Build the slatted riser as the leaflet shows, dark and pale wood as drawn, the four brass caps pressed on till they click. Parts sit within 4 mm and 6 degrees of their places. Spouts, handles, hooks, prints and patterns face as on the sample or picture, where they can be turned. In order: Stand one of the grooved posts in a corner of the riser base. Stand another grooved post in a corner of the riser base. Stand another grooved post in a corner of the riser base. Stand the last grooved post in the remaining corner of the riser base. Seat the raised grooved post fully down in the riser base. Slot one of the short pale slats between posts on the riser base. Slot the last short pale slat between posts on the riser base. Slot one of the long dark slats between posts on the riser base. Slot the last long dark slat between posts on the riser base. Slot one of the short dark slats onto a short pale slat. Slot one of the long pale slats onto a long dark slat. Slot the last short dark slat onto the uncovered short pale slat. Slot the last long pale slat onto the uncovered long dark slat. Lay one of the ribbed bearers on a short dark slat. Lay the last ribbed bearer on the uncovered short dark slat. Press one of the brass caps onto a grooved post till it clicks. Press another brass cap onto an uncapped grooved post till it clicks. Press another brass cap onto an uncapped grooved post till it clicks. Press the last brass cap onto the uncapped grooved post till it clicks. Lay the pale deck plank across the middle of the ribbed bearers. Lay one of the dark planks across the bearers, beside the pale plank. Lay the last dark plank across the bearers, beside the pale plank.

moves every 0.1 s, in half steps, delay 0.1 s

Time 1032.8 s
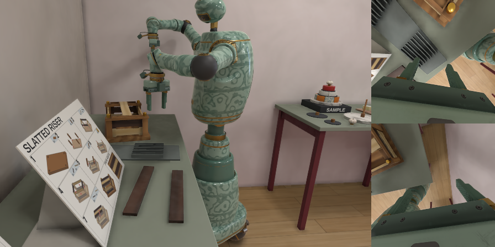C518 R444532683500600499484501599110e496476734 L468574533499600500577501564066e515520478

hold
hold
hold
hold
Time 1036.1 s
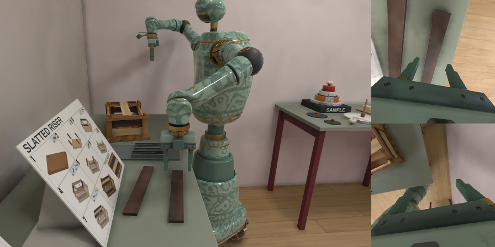C518 R443532683500600499483501599110e494476734 L495603443500600501600500503066e552515474

L501562480499500502500
L501550493
L501536498
L500520500
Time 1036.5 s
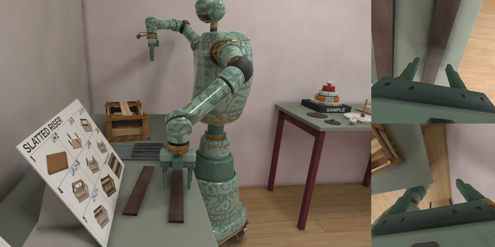C518 R443532682500600499483501599110e494476734 L495616438499600501600501503066e545522474

L500508500
hold
L500500500
L500500500500500500460
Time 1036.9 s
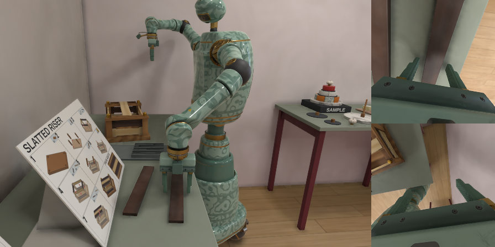C518 R443532683500600499483501599110e494476734 L494619438499600500600501503066e544523474

L500500500500500500460
L502498501500500500460
L502498501500500500490
L500498500500500500490
L500500500500500500490
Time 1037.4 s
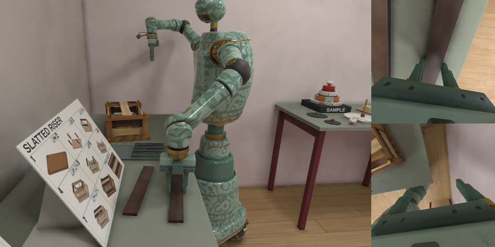C518 R443532682500600499483501599110e494476734 L494619438499600500600501503041e544523474

hold
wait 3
L500484500
L500464500
L501434498
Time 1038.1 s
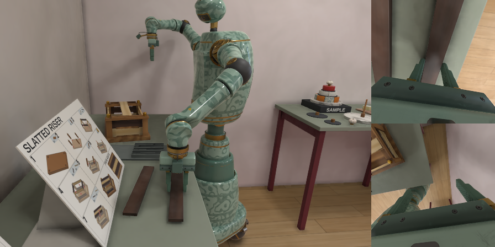C518 R443532682500600499483501599110e494476734 L494617438499600500600501503041e544523474

L502410501
L498396506
L493396515
L481418542500498500500
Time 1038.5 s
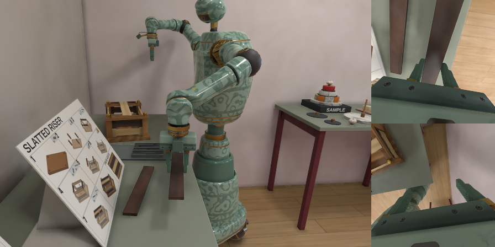C518 R443532682500600499483501599110e494476734 L494598439499600500600501503041e551515474

L470444571500496500500
L462466591503494500500
L457482600503494500500
L455490603502494501500
